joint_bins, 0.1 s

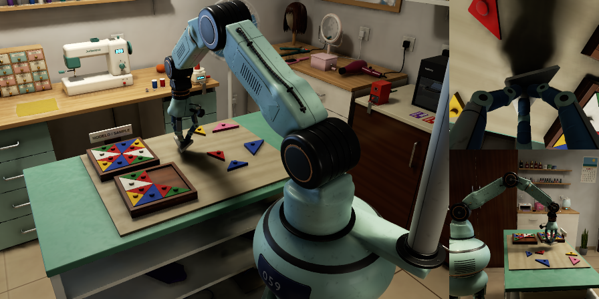R joints 100 52 75 7 54 -81, -125 -607 69, 0 0 -100, 91 -40 0, 10, tips 0 -12 147, 11 7 147, -11 6 147. Torso joints 301. Base. Camera 592 374 672, -60 -65 -48, -73 68 -1

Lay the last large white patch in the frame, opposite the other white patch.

124 116 145 129 122 113 0 128 128 128 128 128 128 128 128 128 128 128 128 128
